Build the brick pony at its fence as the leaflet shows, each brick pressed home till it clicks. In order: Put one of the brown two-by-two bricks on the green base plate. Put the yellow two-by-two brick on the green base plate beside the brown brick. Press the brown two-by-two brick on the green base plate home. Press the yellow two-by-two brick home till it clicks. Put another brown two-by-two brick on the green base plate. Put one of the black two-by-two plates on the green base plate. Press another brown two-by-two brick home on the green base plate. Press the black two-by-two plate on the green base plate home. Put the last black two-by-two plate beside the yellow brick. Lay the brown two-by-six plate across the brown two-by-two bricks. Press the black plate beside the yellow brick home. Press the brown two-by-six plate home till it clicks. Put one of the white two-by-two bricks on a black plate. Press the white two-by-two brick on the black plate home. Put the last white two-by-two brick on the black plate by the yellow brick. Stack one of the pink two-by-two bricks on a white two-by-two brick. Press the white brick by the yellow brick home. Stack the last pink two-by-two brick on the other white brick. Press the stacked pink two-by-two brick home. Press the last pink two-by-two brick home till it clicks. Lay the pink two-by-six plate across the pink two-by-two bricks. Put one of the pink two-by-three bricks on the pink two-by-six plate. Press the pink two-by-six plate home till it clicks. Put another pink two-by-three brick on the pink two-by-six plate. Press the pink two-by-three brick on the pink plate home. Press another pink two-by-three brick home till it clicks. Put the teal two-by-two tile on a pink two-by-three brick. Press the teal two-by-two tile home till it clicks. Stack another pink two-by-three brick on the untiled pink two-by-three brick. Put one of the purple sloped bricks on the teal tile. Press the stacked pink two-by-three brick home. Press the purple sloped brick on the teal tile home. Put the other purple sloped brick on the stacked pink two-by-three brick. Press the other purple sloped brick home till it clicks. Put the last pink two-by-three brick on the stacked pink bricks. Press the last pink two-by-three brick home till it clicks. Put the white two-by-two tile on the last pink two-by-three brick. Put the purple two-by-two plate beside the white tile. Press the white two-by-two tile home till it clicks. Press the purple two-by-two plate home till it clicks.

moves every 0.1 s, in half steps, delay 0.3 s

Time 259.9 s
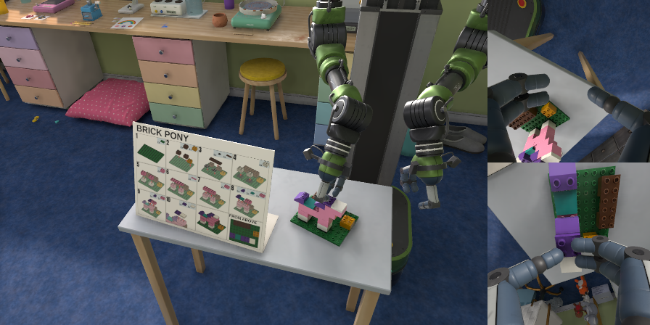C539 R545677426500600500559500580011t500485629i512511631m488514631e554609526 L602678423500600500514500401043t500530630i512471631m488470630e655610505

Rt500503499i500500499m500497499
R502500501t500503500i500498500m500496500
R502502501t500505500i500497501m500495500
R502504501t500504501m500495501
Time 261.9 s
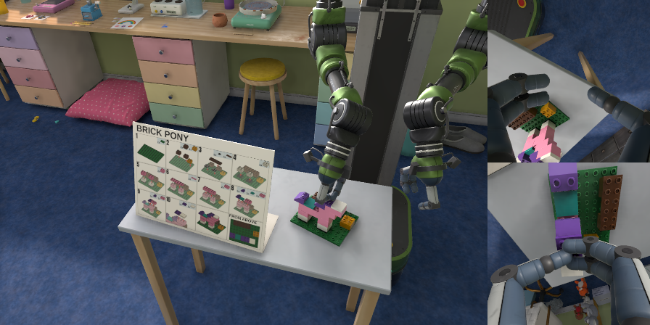C539 R545678426500600500559500580000t500495627i512502629m488503629e554609525 L602678423500600500514500401043t500530630i512471631m488470630e655610505

R494498578492542493500t500475505i500525504m500526504
R492504586492546493500t500484502i500517502
R491510587492546493500i500509500
R492518588492546493500
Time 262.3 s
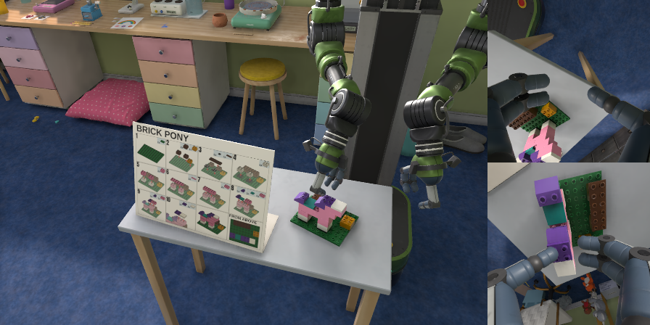C539 R545675433502600498570500572031t500474634i512523635m488522635e554609531 L602678423500600500514500401043t500530630i512471631m488470630e655610505

R492528588491546495500
R493538587491546495500i500501500
R493546584490546497500
R493554579490544497500
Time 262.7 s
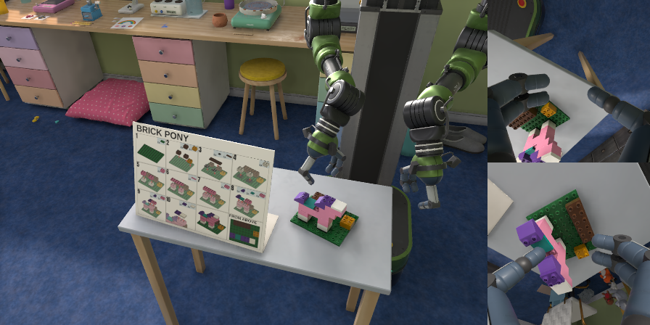C539 R543677447505600492586500551055t500463635i512535636m488535636e553610545 L602678423500600500514500401043t500530630i512471631m488470630e655610505

R495556576492540498500
R495554569492536498500
R495546560493530500500
R497538549493526500500
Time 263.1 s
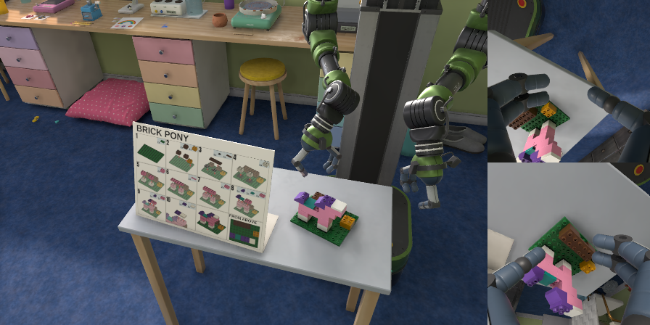C539 R542685461504599485597500526056t500463635i512536636m488535636e553609556 L602678423500600500514500401043t500530630i512471631m488470630e655610505

R498528538496520500500
R500518523
hold
hold
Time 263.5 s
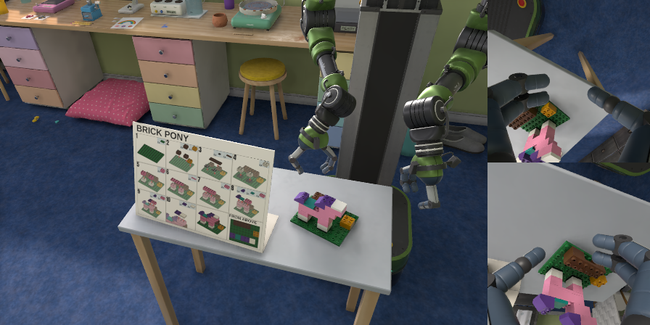C539 R541693470501598480600500509056t500463635i512536636m488535636e552607563 L602678423500600500514500401043t500530630i512471631m488470630e655610505

hold
hold
hold
hold
